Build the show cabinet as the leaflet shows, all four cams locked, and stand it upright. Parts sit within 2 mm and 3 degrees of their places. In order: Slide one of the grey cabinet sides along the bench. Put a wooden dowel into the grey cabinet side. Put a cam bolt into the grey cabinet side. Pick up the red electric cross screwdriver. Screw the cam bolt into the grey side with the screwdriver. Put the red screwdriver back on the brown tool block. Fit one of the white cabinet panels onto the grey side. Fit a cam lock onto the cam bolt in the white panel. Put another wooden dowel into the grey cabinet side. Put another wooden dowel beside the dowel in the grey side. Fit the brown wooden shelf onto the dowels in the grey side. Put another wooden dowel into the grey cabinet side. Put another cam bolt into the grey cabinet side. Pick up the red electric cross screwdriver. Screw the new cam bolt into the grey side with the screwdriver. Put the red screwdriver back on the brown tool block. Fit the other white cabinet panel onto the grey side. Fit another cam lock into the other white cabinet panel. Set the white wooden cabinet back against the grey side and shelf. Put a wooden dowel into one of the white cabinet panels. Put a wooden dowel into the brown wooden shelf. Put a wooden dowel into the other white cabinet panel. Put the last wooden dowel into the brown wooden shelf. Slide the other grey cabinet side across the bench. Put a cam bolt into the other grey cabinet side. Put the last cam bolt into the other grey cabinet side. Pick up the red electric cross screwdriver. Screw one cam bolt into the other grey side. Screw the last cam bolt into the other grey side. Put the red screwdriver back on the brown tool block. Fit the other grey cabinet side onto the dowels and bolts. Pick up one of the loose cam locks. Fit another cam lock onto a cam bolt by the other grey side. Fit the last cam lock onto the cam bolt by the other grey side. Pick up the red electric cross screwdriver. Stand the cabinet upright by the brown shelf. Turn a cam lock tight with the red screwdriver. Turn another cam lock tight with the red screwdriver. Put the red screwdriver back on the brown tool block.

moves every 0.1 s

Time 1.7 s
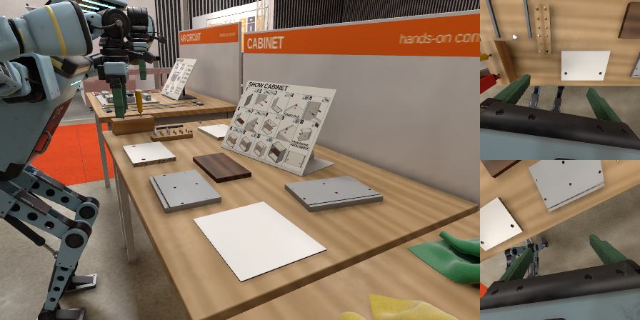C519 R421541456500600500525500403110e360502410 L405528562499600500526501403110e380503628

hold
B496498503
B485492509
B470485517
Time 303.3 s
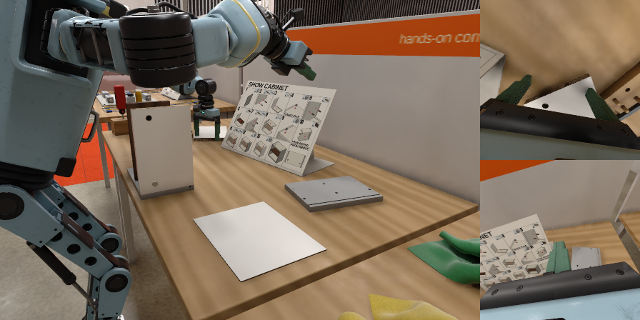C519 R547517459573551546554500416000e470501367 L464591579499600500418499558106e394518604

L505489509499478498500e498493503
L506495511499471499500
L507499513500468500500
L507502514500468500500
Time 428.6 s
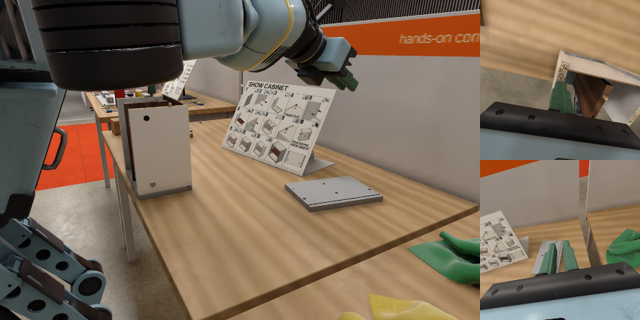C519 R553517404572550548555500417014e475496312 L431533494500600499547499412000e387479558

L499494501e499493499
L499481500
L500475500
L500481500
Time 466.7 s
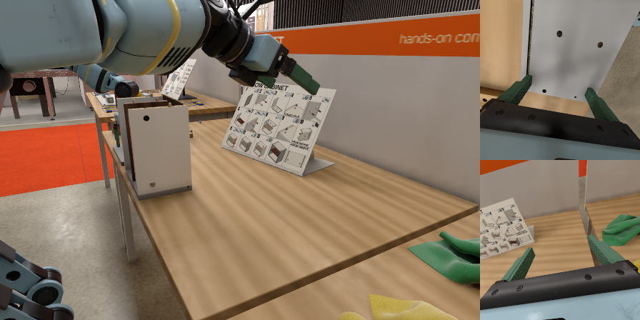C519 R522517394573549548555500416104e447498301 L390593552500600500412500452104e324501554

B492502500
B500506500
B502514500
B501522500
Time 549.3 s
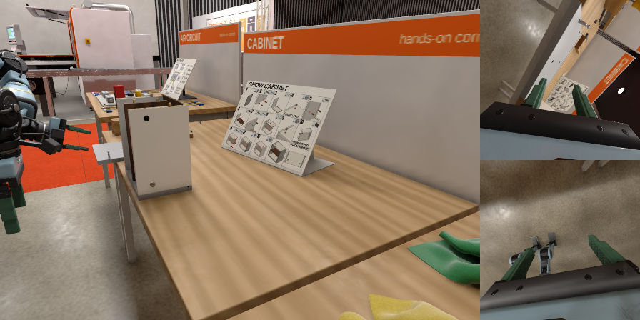C519 R388581386500600500548500412106e389513310 L363582520580534549514409540051e286518548

L499540487524514510500e509527488
L499531490518511507500e508520490
L499519493511507505500
L500509497505503503500
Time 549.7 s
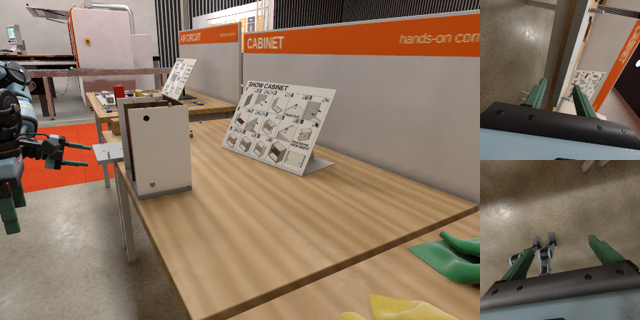C519 R388581386500600500548500412106e389514310 L363594516584531545527405515051e289527544

hold
L500500500500500500500
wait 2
L503501501502500495500
L507501502505500490500
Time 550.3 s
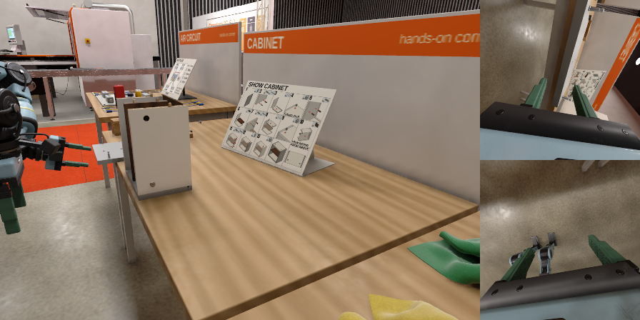C519 R388581386500600500548500412106e389513310 L363594516584530545526405515051e290528543

L511502502508500485500
L515502504509501482500e502527484
L518502506507501486500e501522486
L519501509504500492500
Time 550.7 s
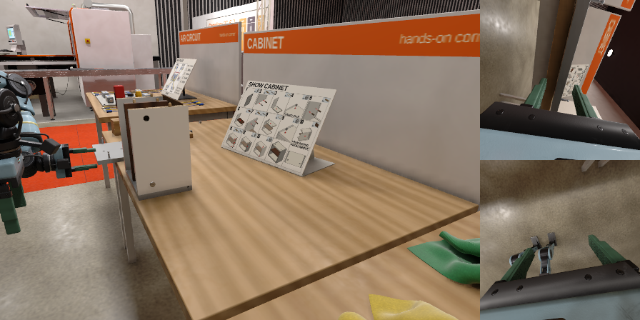C519 R388581386500600500547500412106e389513310 L368595517588506547505400503051e292537537

L522500510
L521501511
L517499509
L511500506
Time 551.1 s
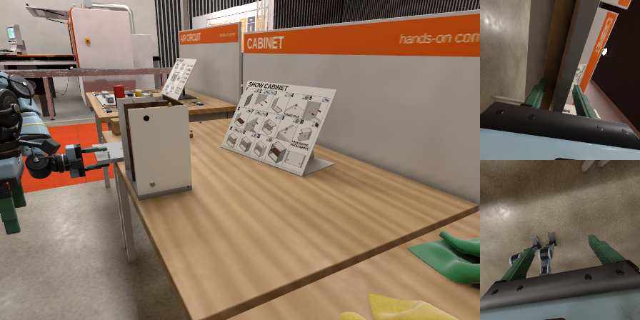C519 R388581386500600500548500412106e389513310 L377595522588501547500400501051e295537536

L506500503
hold
hold
hold
L499500500500500500460
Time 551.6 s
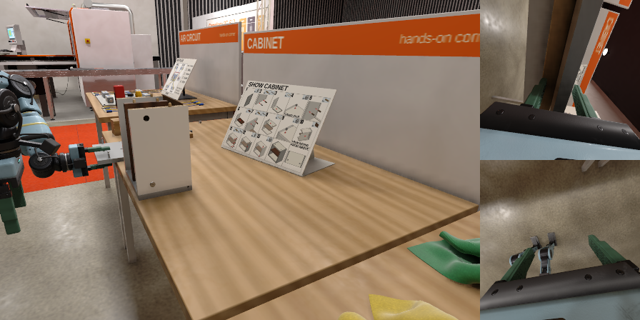C519 R388581386500600500548500412106e389513310 L379595523588501547501400501051e296537536

L500500500500500500460
L500500500500500500460
L500500500500500500471
hold
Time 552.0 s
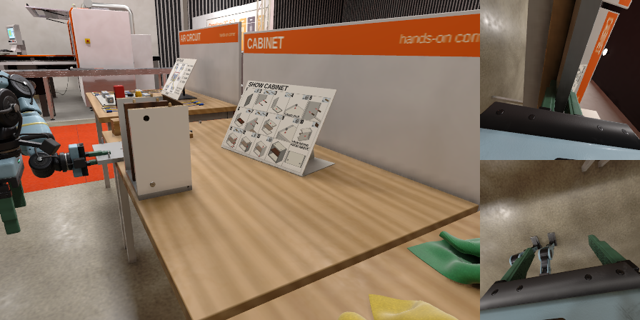C519 R388581386500600500548500412106e389513310 L379595523588501547500400501016e296537536

hold
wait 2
L498497500
L497491499
L495480498
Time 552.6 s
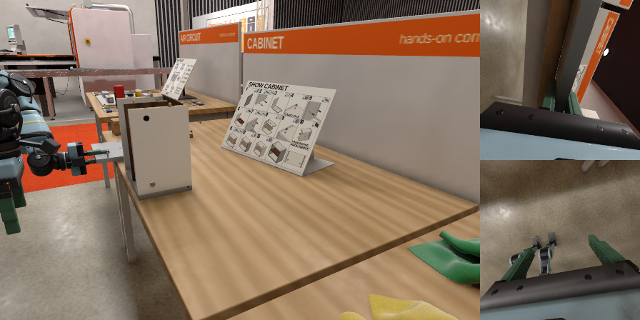C519 R388581386500600500548500412106e389513310 L378593523588502547501400502016e295536537

L494470498500500498500e495484512
L494463503496499496500e491480515
L496458509492499494500e486477517
L498452516488499491500e481474518
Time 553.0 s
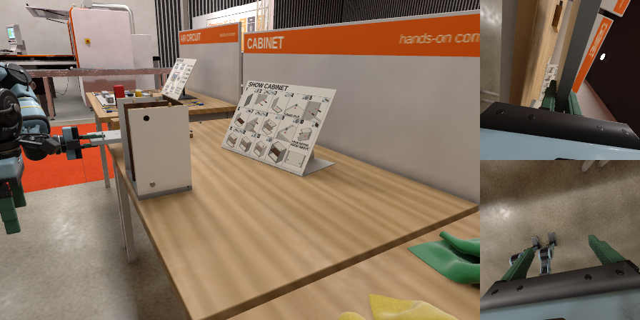C519 R388581386500600500547500412106e389513310 L376577525588501548495401511016e290528543

L500449520485499489500
L502449521483498489500
L503451520482498488500
L507455514479498485500
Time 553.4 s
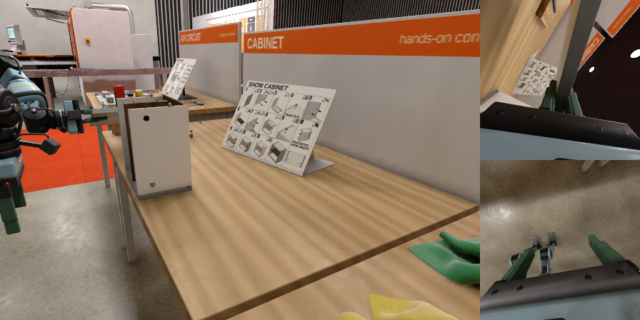C519 R388581386500600500548500412106e389513310 L377556534586500551478410538016e280517550

L511459508476499483500e495488504
L514463503474499482500e502492502
L516466500473499482500e505496500
L516470497473499482500e508500498
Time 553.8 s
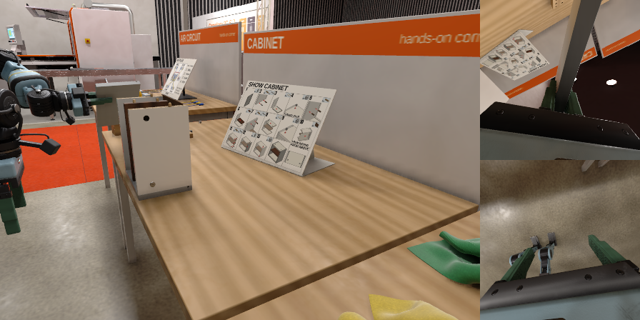C519 R388581386500600500548500412106e389514310 L383541535585498553457441568016e279514551

L516470495473499482500e510500498
L516472494473500482500e510502497
L515471493473500481500e510502497
L514471492472501481500e510502497
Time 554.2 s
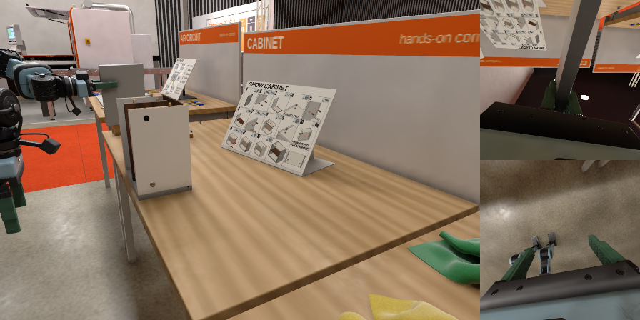C519 R388581386500600500548500412106e389513310 L390529532584498554446487583016e284514550

L513472492472501482500e511502497
L513470491473501482500
L512470490473501482500
L511471489472501482500
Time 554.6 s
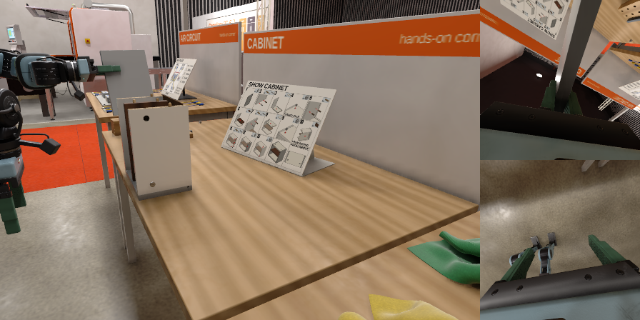C519 R388581386500600500548500412106e389513310 L395518529584498554449531580016e289515548

L510471488472502482500
L510472487472502482500e514503494
L510473486472502482500
L510475482472503483500
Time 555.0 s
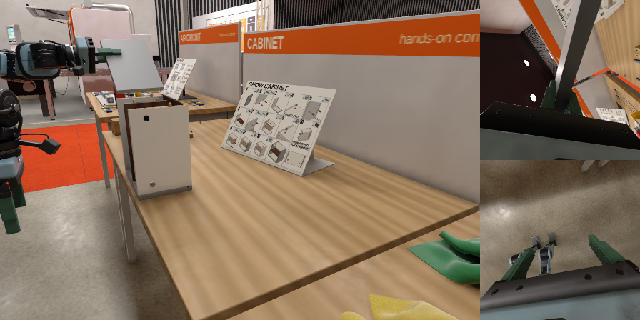C519 R388581386500600500547500412106e389513310 L400506524585499553465573559016e295517545

L511482478472503484500
L513492473473503484500
L516503467474503485500
L518514461476503487500e526524472
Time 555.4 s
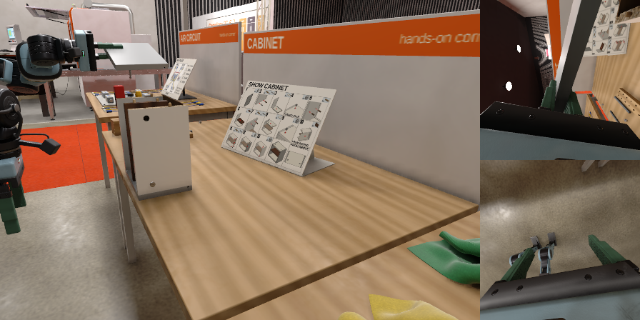C519 R388581386500600500548500412106e389513310 L407503510587500549489597520016e305525537

L517518460479502489500
L513516469485502492500
L508510480491502494500
L504504491496501497500
